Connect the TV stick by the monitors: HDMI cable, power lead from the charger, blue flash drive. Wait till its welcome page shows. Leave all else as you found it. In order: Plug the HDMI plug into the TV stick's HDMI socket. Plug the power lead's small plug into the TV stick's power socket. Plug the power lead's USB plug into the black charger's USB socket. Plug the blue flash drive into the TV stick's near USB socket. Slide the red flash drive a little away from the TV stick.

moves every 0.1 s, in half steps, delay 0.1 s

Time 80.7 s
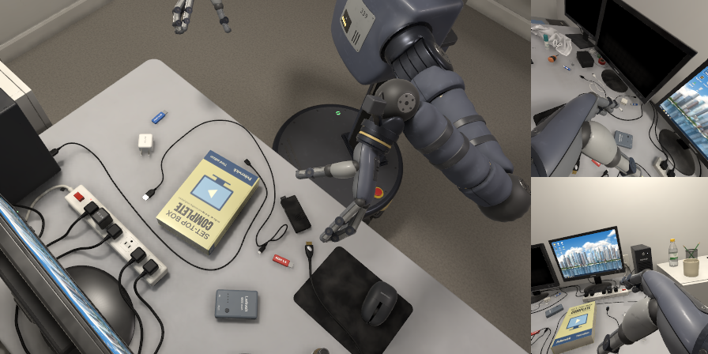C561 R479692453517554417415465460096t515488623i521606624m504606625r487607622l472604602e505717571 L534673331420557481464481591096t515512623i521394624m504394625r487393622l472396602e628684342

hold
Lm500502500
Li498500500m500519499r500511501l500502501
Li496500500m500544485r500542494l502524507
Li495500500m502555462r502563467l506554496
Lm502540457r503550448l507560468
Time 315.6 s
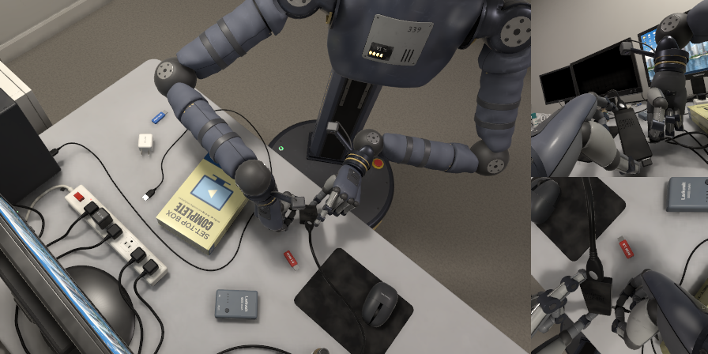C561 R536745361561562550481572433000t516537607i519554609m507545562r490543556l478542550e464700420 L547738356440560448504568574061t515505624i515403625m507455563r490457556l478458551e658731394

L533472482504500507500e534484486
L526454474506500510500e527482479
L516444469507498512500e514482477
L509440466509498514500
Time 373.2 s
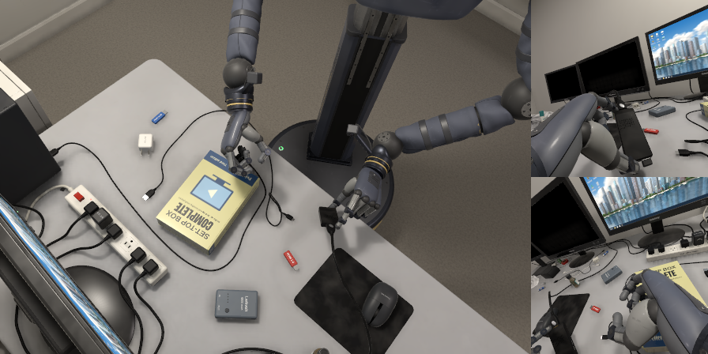C561 R513718373565545439428512432011t517528606i517565608m506544574r490540566l479539560e507673496 L559738355440560448504567574061t515505624i515403625m507455563r490457556l478458551e656684403

R521478489500510451500e490500495
R519474488499510446500e490500495
R519472488500510443500e490500495
R517472489502510442500
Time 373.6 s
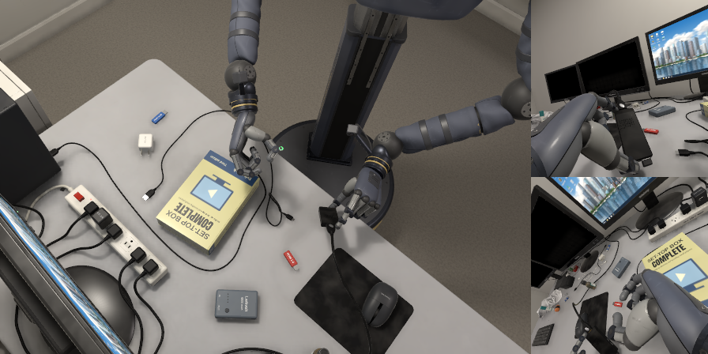C561 R517713371572520434432537437011t517528606i517565608m506544574r490540566l479539560e506673495 L559738355440560448504567574061t515505624i515403625m507455563r490457556l478458551e656684403

R515470490502510440500e487500494
R512470490503510437500e484498493
R511470488503510434500e487500491
R507470489505510433500e490500492
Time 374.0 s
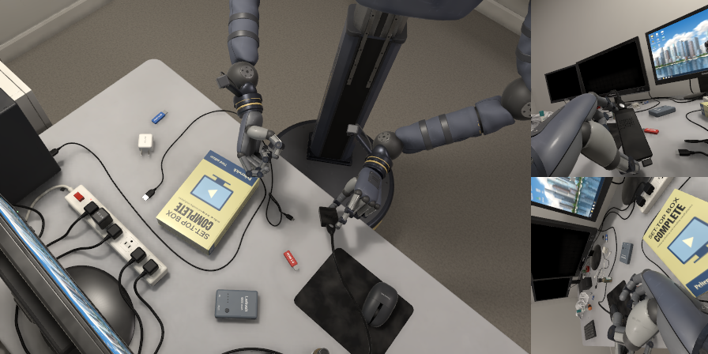C561 R521705368569488428452566443011t517528606i517565608m506544574r490540566l479539560e503673494 L559738355440561448504567574061t515505624i515403625m507455563r490457556l478458551e657684403

R504470488506510430500e489500493
R503472489506510427500e489500493
R498474489508508426500e489500493
R495476489510508425500e489500493
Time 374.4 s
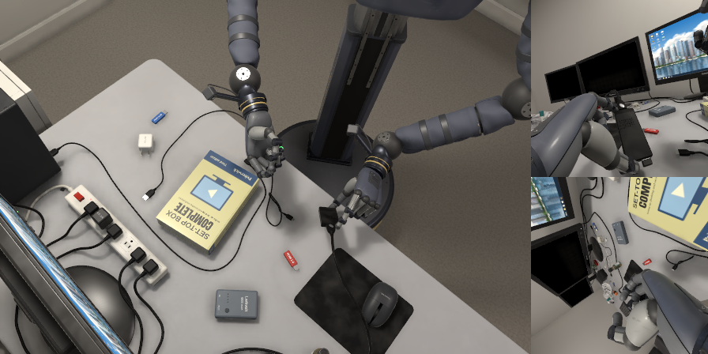C561 R520698365548459422490585449011t517528606i517565608m506544574r490540566l479539560e501673492 L559738355440560448504567574061t515505624i515403625m507455563r490457556l478458551e656684403

R494478490512508424500e489500493
R492482491512508422500e489498493
R489486490512508422500e487498491
R486490490512508422500e487500491
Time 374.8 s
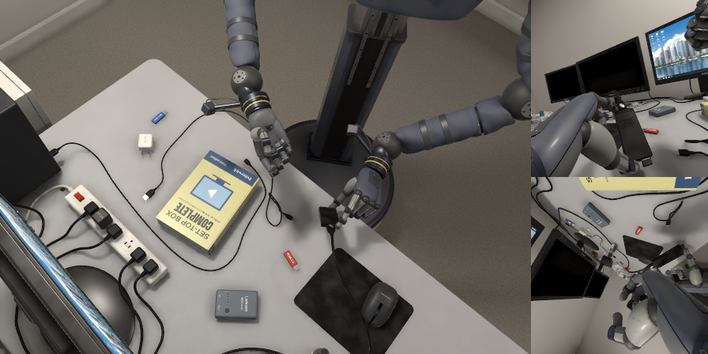C561 R517693362510448415543579456011t517528606i517565608m506544574r490540566l479539560e497673490 L559738355440560448504567574061t515505624i515403625m507455563r490457556l478458551e656684403

R486492490514508420500e487500491
R487496491514508420500e489498493
R487502491514508420500e489498493
R487506494516506419500e487498491
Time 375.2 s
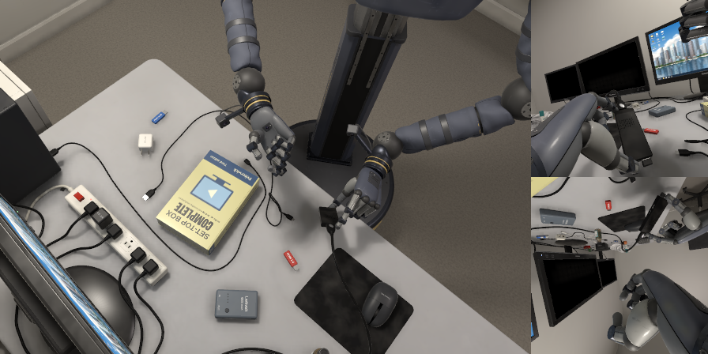C561 R513692360480459411576551459011t517528606i517565608m506544574r490540566l479539560e495672488 L559738355440561448504567574061t515505624i515403625m507455563r490457556l478458551e657684403

R489508493517506421500e487496491
R489512493517508421500e487498491
R490516495517508421500e487498491
R493518497518508423500e489498493
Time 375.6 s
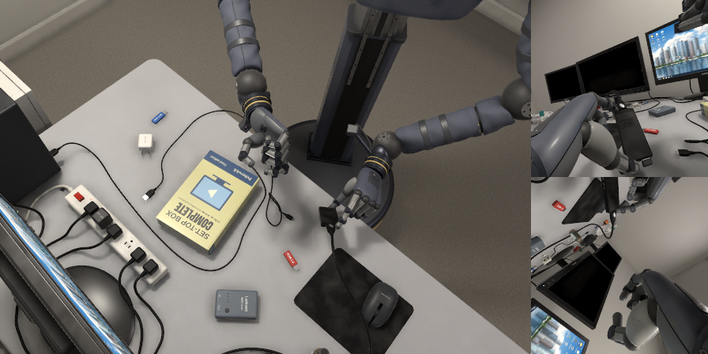C561 R509696359458494410591497458011t517528606i517565608m506544574r490540566l479539560e492672486 L559738355440561448504567574061t515505624i515403625m507455563r490457556l478458551e656684403

R496520498517508426500e489496493
R496522498517508426500e490498492
R497522499517510426500e490498492
R503524501518510427500e489498493
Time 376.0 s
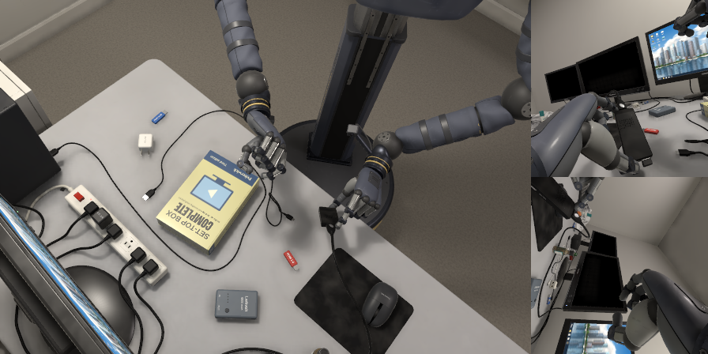C561 R509702358458526413577460451011t517528606i517565608m506544574r490540566l479539560e490671485 L559738355440560448504567574061t515505624i515403625m507455563r490457556l478458551e656684403

R503524501517510430500e490496492
R504524502517510433500e491496494
R507524503518512434500e491496494
R508524505517512437500e491498494
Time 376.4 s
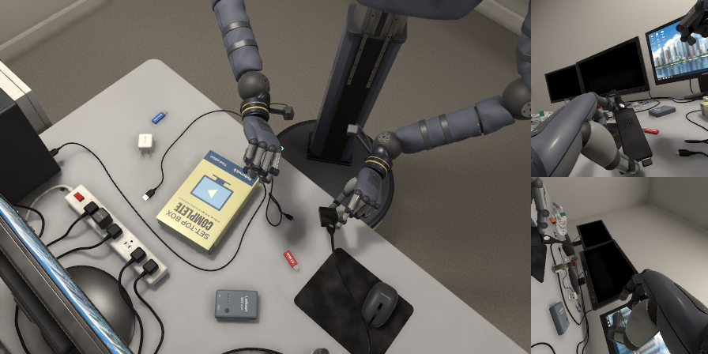C561 R510709359474556421544434439011t517528606i517565608m506544574r490540566l479539560e487670483 L559738355440560448504567574061t515505624i515403625m507455563r490457556l478458551e656684403

R509522506517512440500e491498494
R509522506518512442500e492498495
R510520505517512444500e492496495
R511520507516512447500e492496495
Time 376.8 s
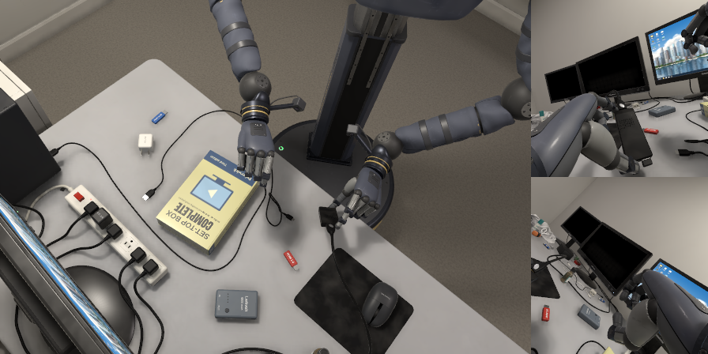C561 R513715360501574432501432426011t517528606i517565608m506544574r490540566l479539560e485670481 L559738355440561448504567574061t515505624i515403625m507455563r490457556l478458551e656684403

R510518508516512450500e492496495
R510516508516512454500e491496496
R510516508514510458500e491496494
R509514506513510461500e491496494
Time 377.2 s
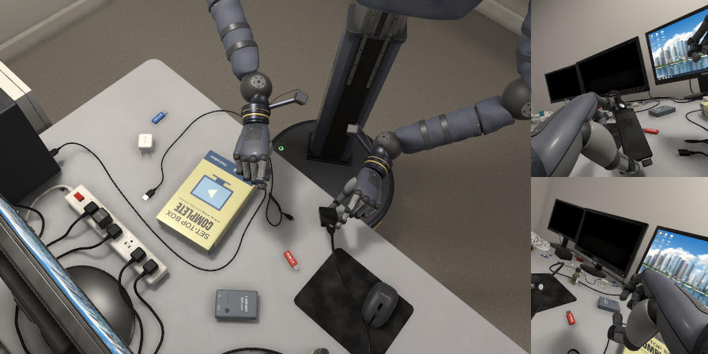C561 R517719362522577440473446420011t517528606i517565608m506544574r490540566l479539560e483669480 L559738355440560448504567574061t515505624i515403625m507455563r490457556l478458551e656684403

R509514506514510463500
R511512507514510465500
R509510506511510469500
R509508506511510472500
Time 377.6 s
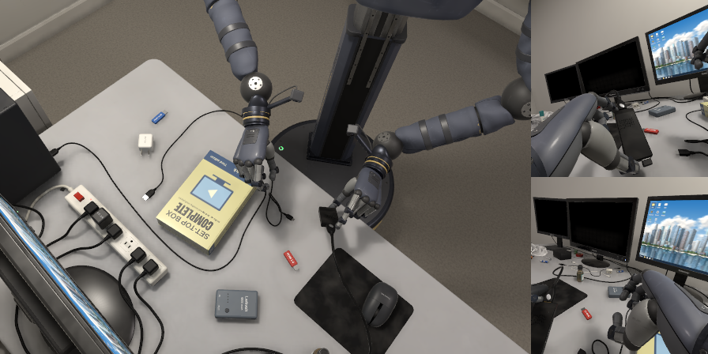C561 R519721364538574445454464419011t517528606i517565608m506544574r490540566l479539560e482668479 L559738355440561448504567574061t515505624i515403625m507455563r490457556l478458551e656684403

R506508506510508478500
R505506504509506480500
R505506504507506481500
R505504504505504485500e504502502
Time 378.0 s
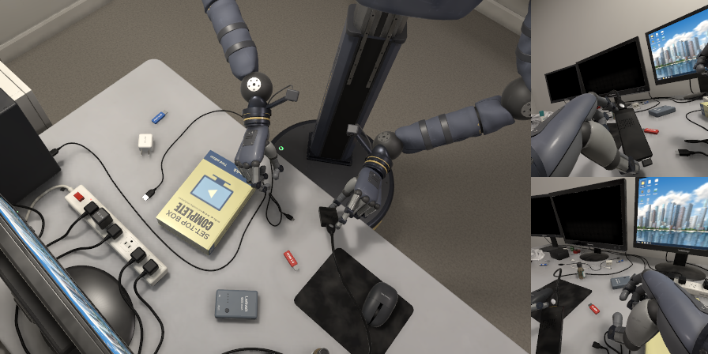C561 R521723365547571448445478420011t517528606i517565608m506544574r490540566l479539560e480668478 L559738355440561448504567574061t515505624i515403625m507455563r490457556l478458551e656684403

R505504504504504491500
R504502502503502493500
hold
R500500500502500499500
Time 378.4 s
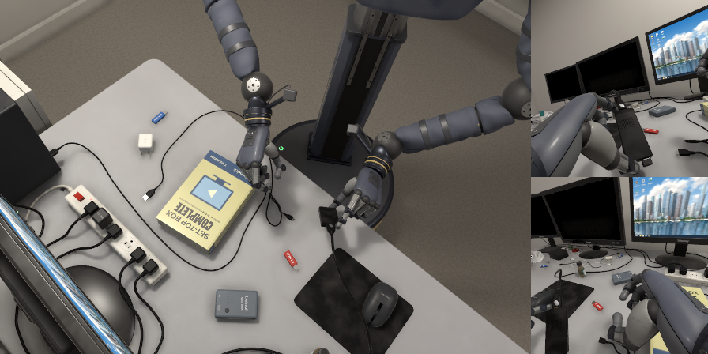C561 R522723366551569448443483420011t517528606i517565608m506544574r490540566l479539560e481668479 L559738355440560448504567574061t515505624i515403625m507455563r490457556l478458551e656684403

hold
hold
hold
R512522493507500507500
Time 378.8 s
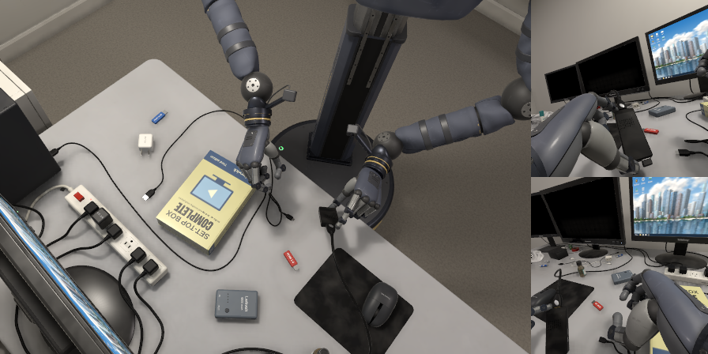C561 R522723366551569449442483420011t517528606i517565608m506544574r490540566l479539560e480668478 L559738355440560448504567574061t515505624i515403625m507455563r490457556l478458551e656684403

R524548485517500513500
R534566479523502518500e508530438
R538574478527502521500e525540435
R541574479526500519500
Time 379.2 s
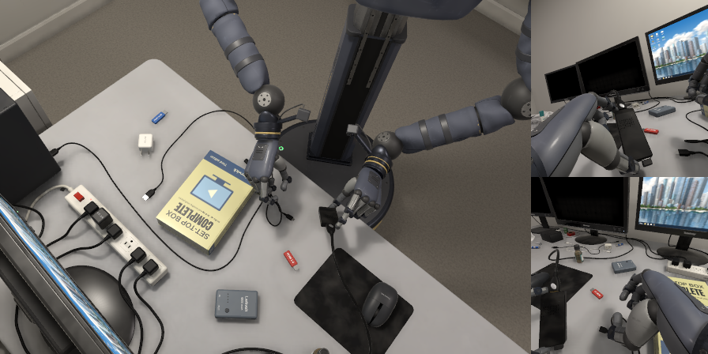C561 R528737362541582460443489418011t517528606i517565608m506544574r490540566l479539560e482674466 L559738355440561448504567574061t515505624i515403625m507455563r490457556l478458551e656684403

R536570482523500518500
R525564487517500513500
R512558493510500508500
R503546498
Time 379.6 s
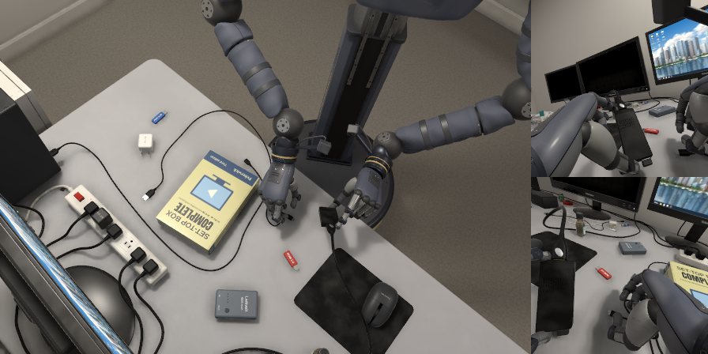C561 R533752359532590472444494417011t517528606i517565608m506544574r490540566l479539560e490680456 L559738355440561448504567574061t515505624i515403625m507455563r490457556l478458551e657684403

R501530502
R501514502
hold
hold
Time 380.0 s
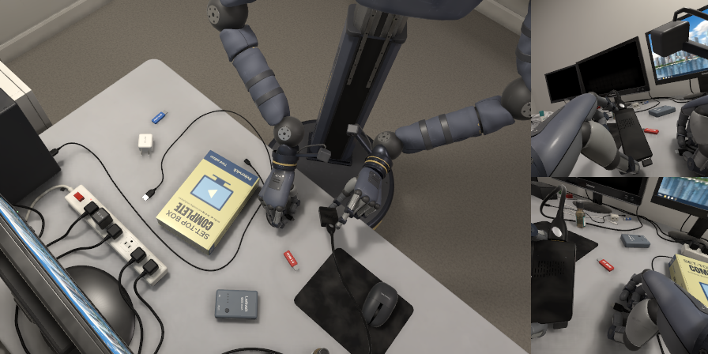C561 R534756359532590472444494417011t517528606i517565608m506544574r490540566l479539560e492682455 L559738355440561448504567574061t515505624i515403625m507455563r490457556l478458551e656684403

Rl500500499
hold
hold
Rl501500500
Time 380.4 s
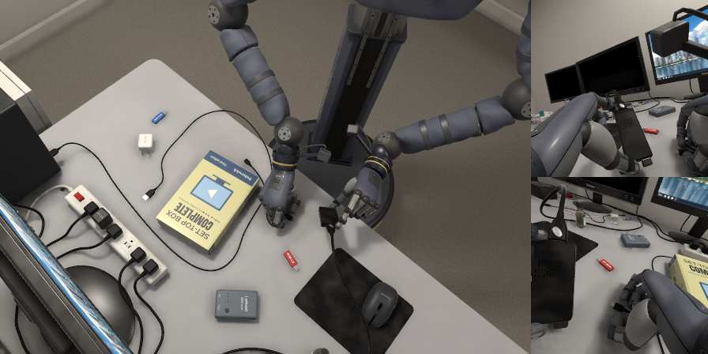C561 R534756359532590472444494417011t517528606i517565608m506544574r490540566l479539559e492682455 L559738355440560448504567574061t515505624i515403625m507455563r490457556l478458551e656684403

hold
R500502500500504500500
R499502498500516500500
R500502500500520500500
R500502500500512500500
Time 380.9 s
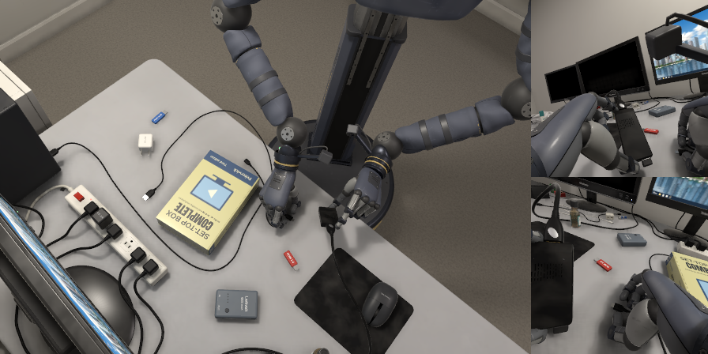C561 R533756359530590470438494422011t517528606i517565608m506544574r490540566l479539559e494683456 L559738355440561448504567574061t515505624i515403625m507455563r490457556l478458551e656684403

R500504500500504500500
Rl500500501
Rt500500501
hold
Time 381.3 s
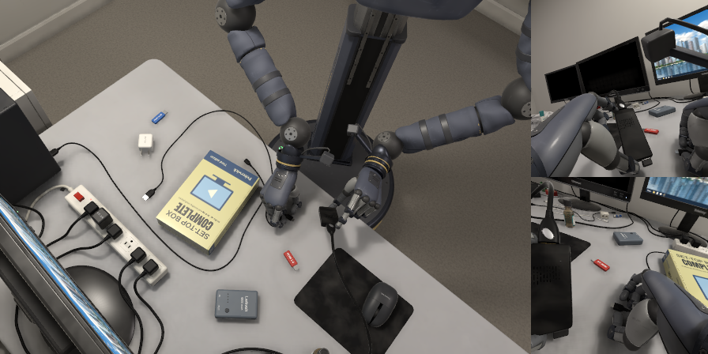C561 R533756359529590469436494424011t518528606i517565608m506544574r490540566l479539560e496684457 L559738355440560448504567574061t515505624i515403625m507455563r490457556l478458551e656684403

hold
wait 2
R501504497
hold
hold
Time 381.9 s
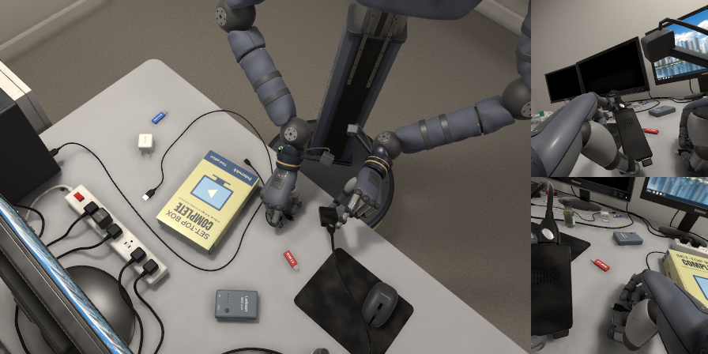C561 R533756359529591469436494424011t518529606i517565608m506544574r490540566l479539560e496684456 L559738355440560448504567574061t515505624i515403625m507455563r490457556l478458551e656684403

R500504500
Rt500499502
Rt500504501i501495500
R500502500502500499500
R500502500503500498500t500504500i501495500
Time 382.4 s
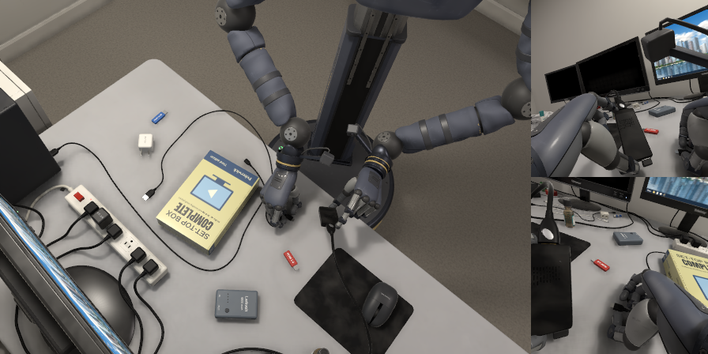C561 R533756359529591469436495424008t518530606i518563608m506544574r490540566l479539560e496683456 L559738355440560448504567574061t515505624i515403625m507455563r490457556l478458551e656684403

Ri500495500
R499500498t499502500i500495500
Rt499502500i500495500
Rt500503500i501495500
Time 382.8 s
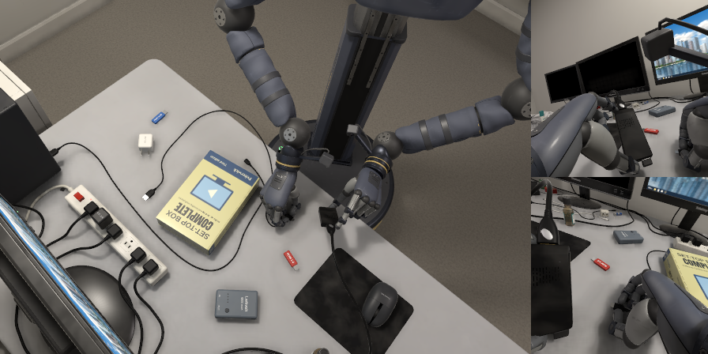C561 R533756359530591470435496424002t518534606i518557608m506544574r490540566l479539560e496683456 L559738355440561448504567574061t515505624i515403625m507455563r490457556l478458551e657684403

Rt500499500i500499499
Rt500502498i501496497m500500499r500500499l500500499
Rt500504498i501495497m500500497r500500497l500500497
Rt500505498i501495498
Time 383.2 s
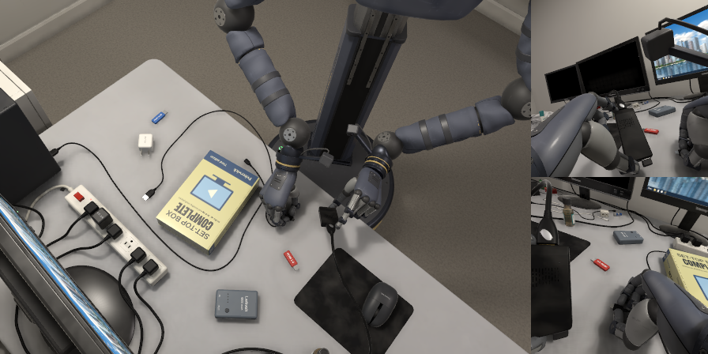C561 R533756359530591470436496424001t518534606i519555608m506544574r490540566l479539559e496683456 L559738355440561448504567574061t515505624i515403625m507455563r490457556l478458551e657684403

Rt500505498i501494498m500500497r500500497l501500497
Rt500503499i500496498m500500497r500500497
Rm500500497r500500497l500500498
Rm500500497l500501498
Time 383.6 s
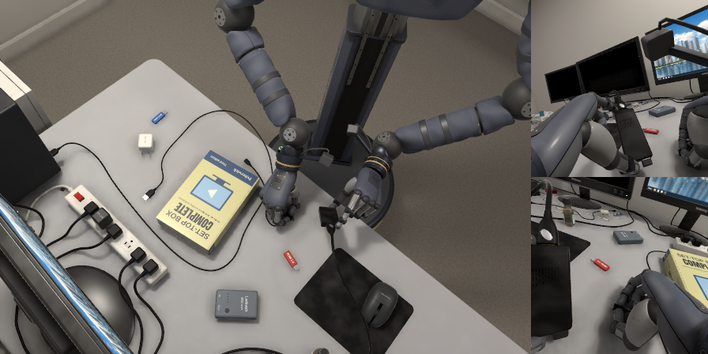C561 R533756359530591470436496424000t518534606i519555608m506544570r490540562l479539556e496683456 L559738355440560448504567574061t515505624i515403625m507455563r490457556l478458551e657684403

R500498500i501496498r500501498
R500494500
R500490500
R500488500
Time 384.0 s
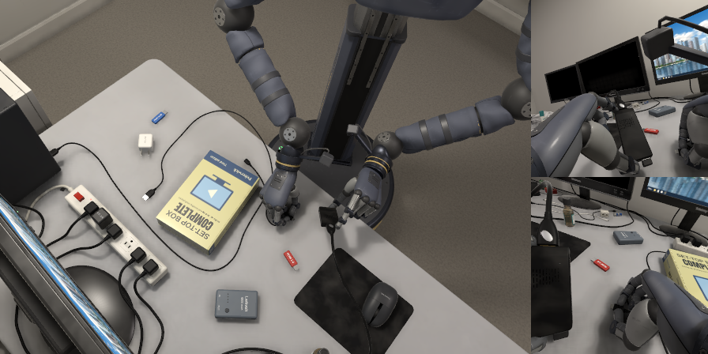C561 R533756359530591470436496424000t518534607i519555608m506544567r490541560l479540554e495683456 L559738355440561448504567574061t515505624i515403625m507455563r490457556l478458551e657684403

R500488500
R500490500
hold
hold
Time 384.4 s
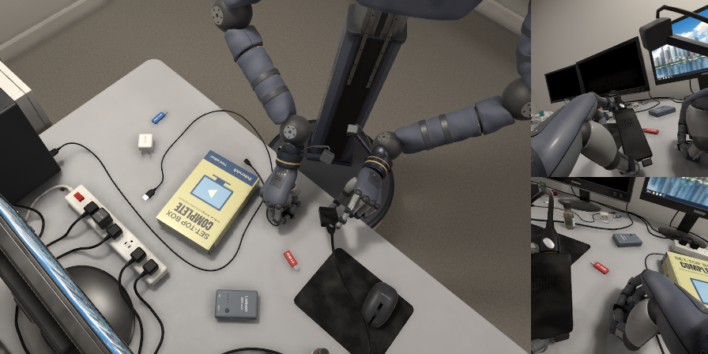C561 R533753359530591470436496424000t518534607i519555608m506544567r490541560l479540554e494683456 L559738355440560448504567574061t515505624i515403625m507455563r490457556l478458551e657684403

R500494500
R501470502497498499500t501505498i501495498m500500499r500501499
R503448505494492499500i501495497m500501498r499501498l500501499
R505452511490484499500m500501498l500501498
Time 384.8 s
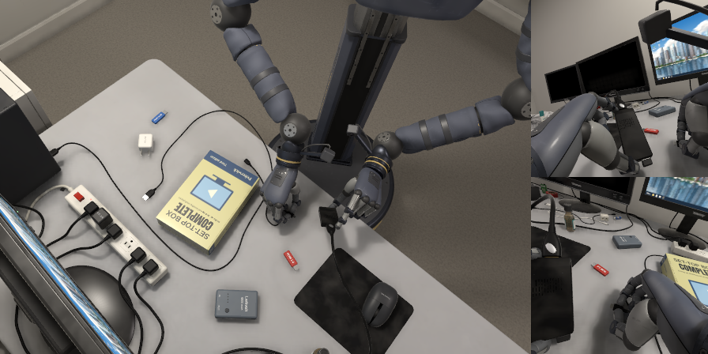C561 R534749359531590469437495423000t518534607i519555609m506544567r490542559l479540554e491681458 L559738355440560448504567574061t515505624i515403625m507455563r490457556l478458551e656684403

R506468517487478499500m500501498r500501498
R508480521486476500500t500506497i500494497m500500498
R510482520483474499500e481482531
R510482520483474499500i501495497
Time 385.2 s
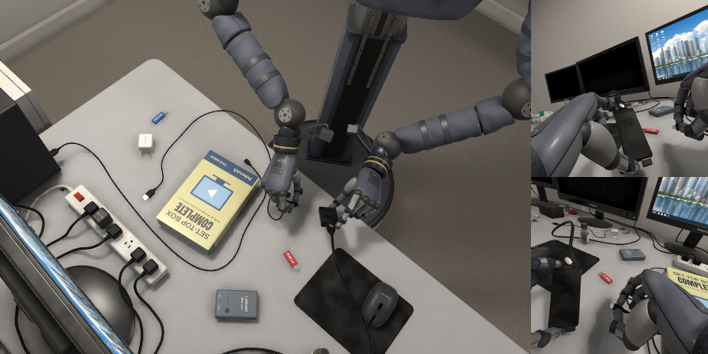C561 R535742362535587467448489415001t518534607i519554608m506545564r490542557l478541552e486677461 L559738355440560448504567574061t515505624i515403625m507455563r490457556l478458551e656684403

R508482521483474499500
R507482519483474499500
R509482518483474499500
R509482518483474499500
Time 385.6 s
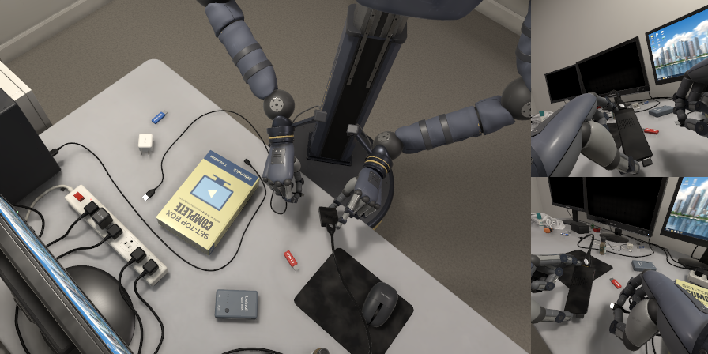C561 R537738367544582463468476408000t518534607i519554609m506545564r490543557l479541552e482673469 L559738355440560448504567574061t515505624i515403625m507455563r490457556l478458551e656684403

R510482520485474498500
R510482520485476498500
R512482519483476499500
R517484523484474501500
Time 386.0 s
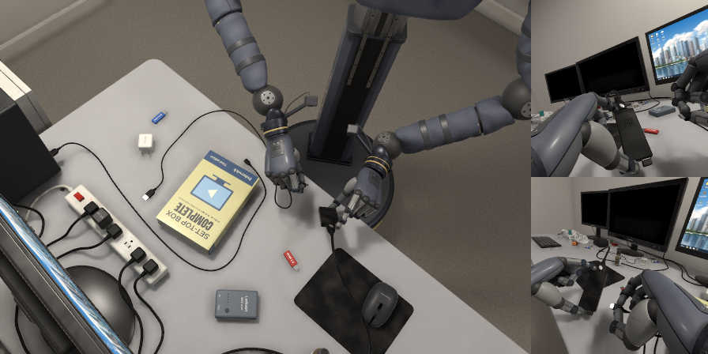C561 R540734371551577462485465408000t518534607i519554608m506545564r490543557l479541552e488673478 L559738355440561448504567574061t515505624i515403625m507455563r490457556l478458551e656684403

R521484527486474500500
R524482527485474498500e549510533
R526480526483474499500e538508523
R528480525483474499500e527506516
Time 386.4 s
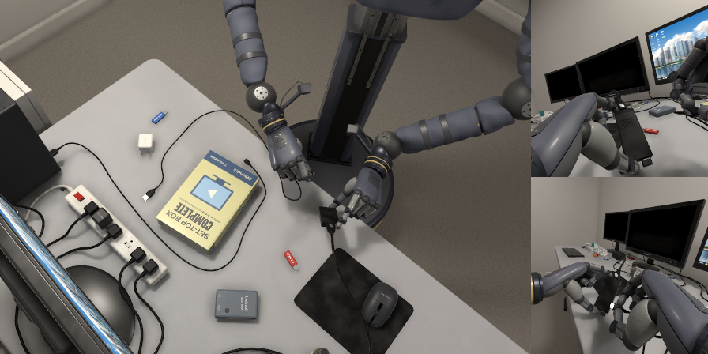C561 R544730376558573464501455411000t518534607i519554608m506545564r490543557l479541552e496675484 L559738355440560448504567574061t515505624i515403625m507455563r490457556l478458551e656684403

R529480527485474498500e516502511
R529480527485474498500e510500505
R528482525483474499500e503500501
R525484525485476498500
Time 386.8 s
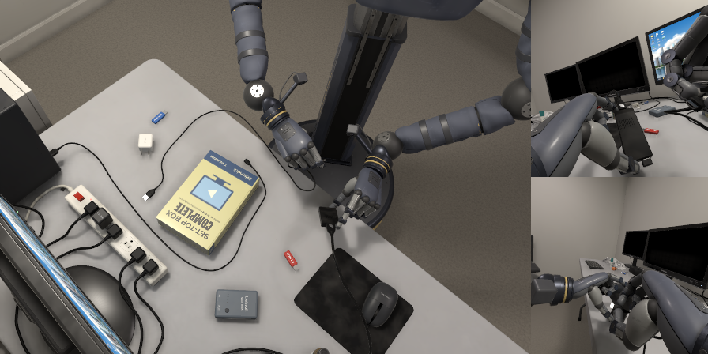C561 R550726382565569467518444419000t518534607i519554608m506545564r490543557l479541552e501676487 L559738355440561448504567574061t515505624i515403625m507455563r490457556l478458551e656684403

R524484523487478499500
R521486518487482499500
R516490514490486499500
R508494509
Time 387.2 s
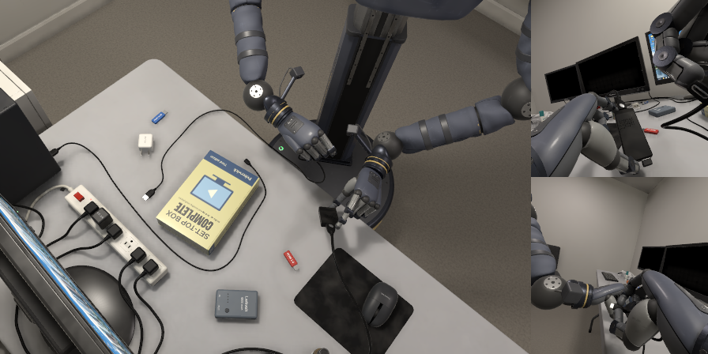C561 R556722387571564471531435430000t518534607i519554608m506545564r490543557l479541552e501676487 L559738355440561448504567574061t515505624i515403625m507455563r490457556l478458551e656684403

R502498503500496500500
R500500500
hold
R498500497500502500500
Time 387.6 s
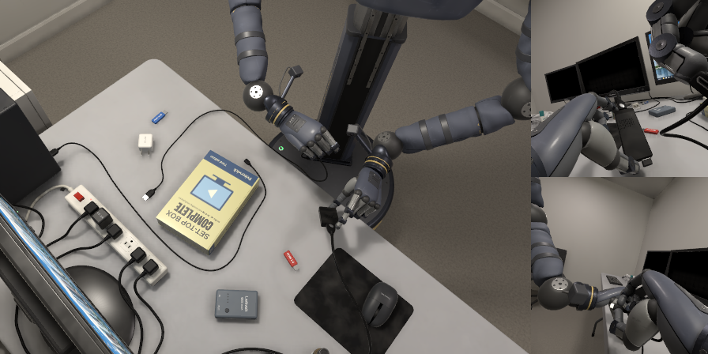C561 R557721388572564473533435432000t518534607i519554608m506545564r490543557l479541552e500676486 L559738355440561448504567574061t515505624i515403625m507455563r490457556l478458551e656684403

R489506486501508506500
R476514473503516512500
R468518464502522515500
R466520460502524518500
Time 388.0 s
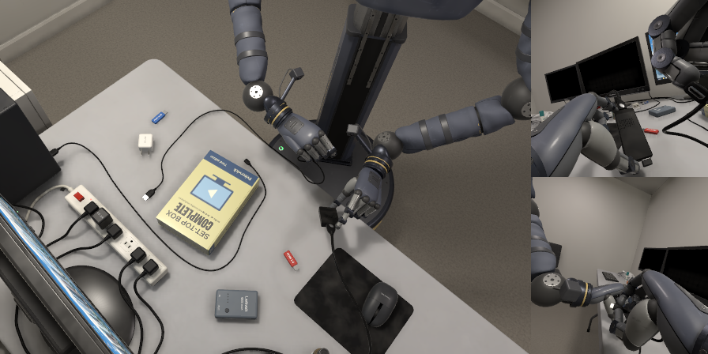C561 R553724384565569468531437428000t518534607i519554608m506545564r490543557l479541552e500676486 L559738355440560448504567574061t515505624i515403625m507455563r490457556l478458551e656684403

R467520459503524519500
R469522458503524519500i501494497l500500499e491504486
R470530453503526519500i501495497r499500499e495510477
R474540448502526518500e503516467
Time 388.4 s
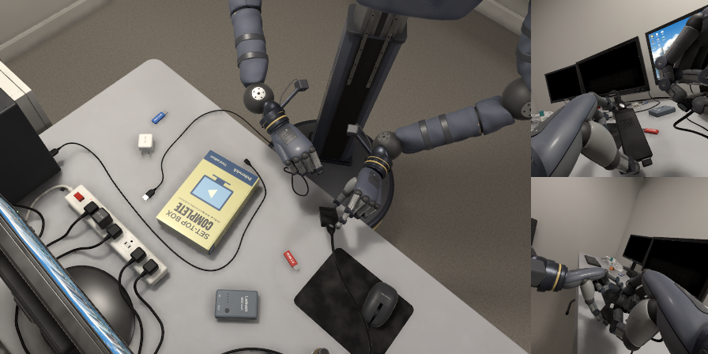C561 R545729374548577459525443422000t518534607i519554609m506545564r490543557l478541552e500678483 L559738355440560448504567574061t515505624i515403625m507455563r490457556l478458551e657684403

R482550445502524518500i501494497e509522459
R490554443503522517500t500507497i501493496m500500499e512524452
R503546448502518515500t501508496r500501499
R514536458502514511500t501509496i502492495
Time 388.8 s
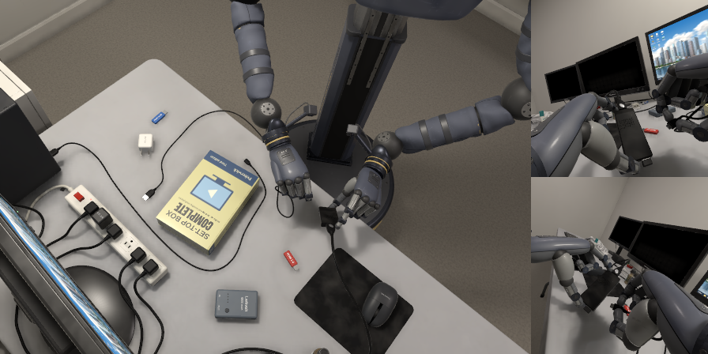C561 R541740361531583454518447417000t518534607i519554609m506545563r489542556l478541551e502683472 L559738355440561448504567574061t515505624i515403625m507455563r490457556l478458551e657684403

R522522475501508506500t501510495i502491494l500501500
R523510488t501511495i502490494
R515504498t500509496i501491495
Rt500506497i501494496m500501500
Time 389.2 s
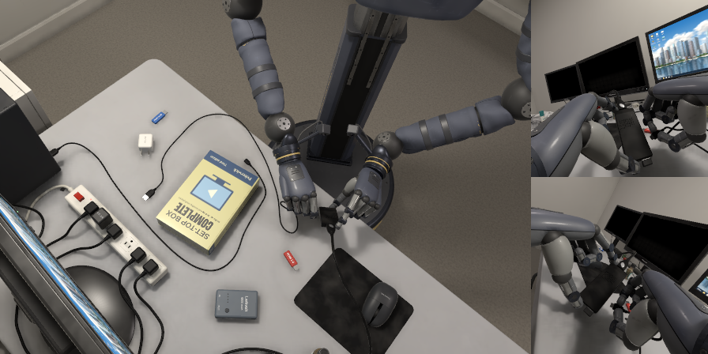C561 R545744356525585453516449416000t518535607i519554608m506545563r490543556l478542551e500684466 L559738355440561448504567574061t515505624i515403625m507455563r490457556l478458551e656684403

Rt500505497i501495497
hold
Rm500500501
Rr500500501l501499500
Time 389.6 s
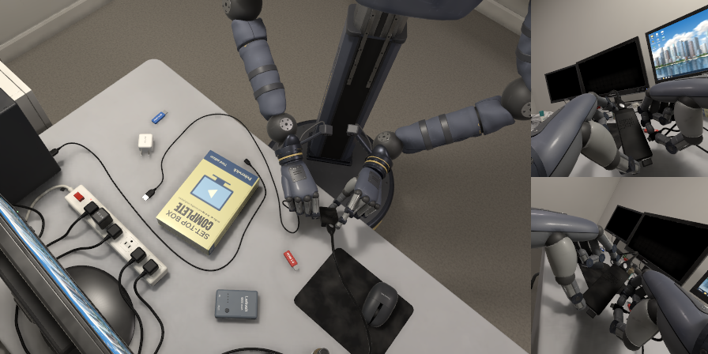C561 R546744357525585453516449416000t518534607i519554608m506545563r490543556l478542551e500684466 L559738355440561448504567574061t515505624i515403625m507455563r490457556l478458551e656684403

Re500500500
Re484494489
Re462488477
Re451484467
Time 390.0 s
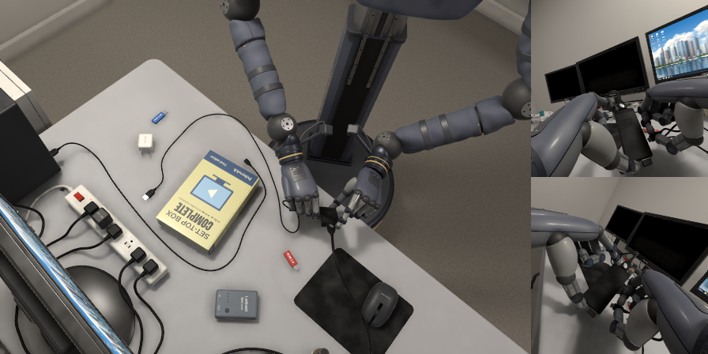C561 R546744357525585453516449416000t518534607i519554608m507545563r490543557l478541551e499683465 L559738355440560448504567574061t515505624i515403625m507455563r490457556l478458551e656684403

Re451482463
Re458482463
hold
hold
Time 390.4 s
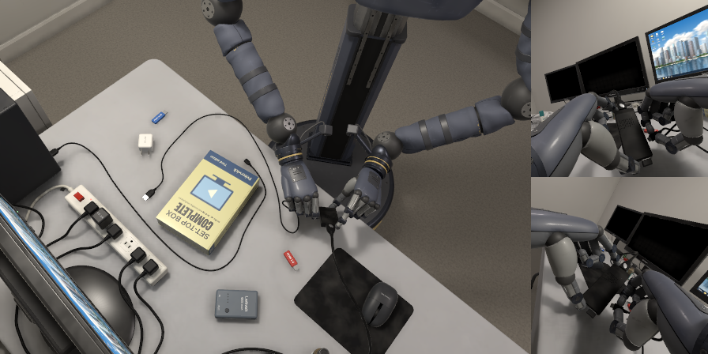C561 R546744357525585453516449416000t518534607i519554608m507545563r490543557l478541551e489680458 L559738355440561448504567574061t515505624i515403625m507455563r490457556l478458551e656684403

hold
R502500499
R503500498
R503500498
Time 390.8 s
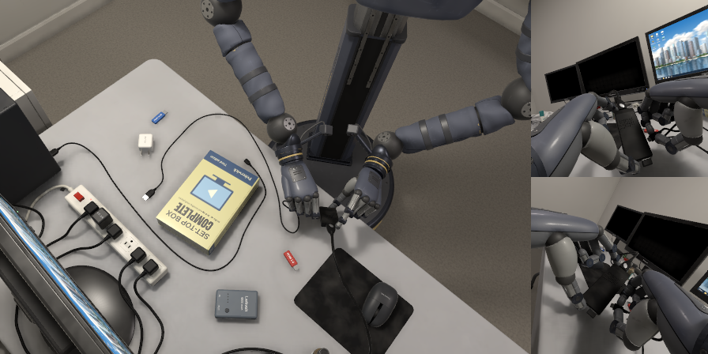C561 R546744356525585453516449416000t518534607i519554608m507545563r490543557l478541551e488679457 L559738355440561448504567574061t515505624i515403625m507455563r490457556l478458551e656684403

hold
R503500501
hold
hold
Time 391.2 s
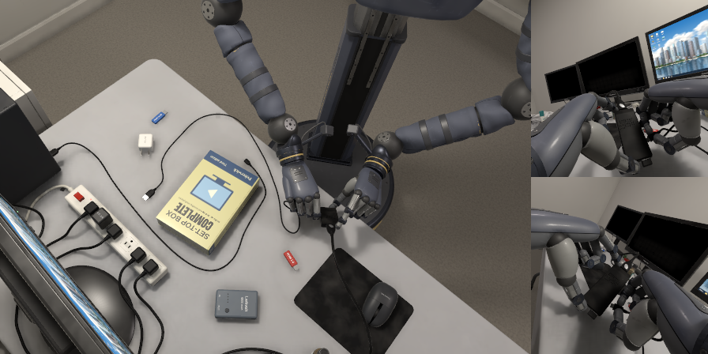C561 R546744356525585453516449416000t518534607i519554608m507545563r490543557l478541551e489680457 L559738355440560448504567574061t515505624i515403625m507455563r490457556l478458551e656684403

hold
hold
hold
R503500501
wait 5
R503498501
hold
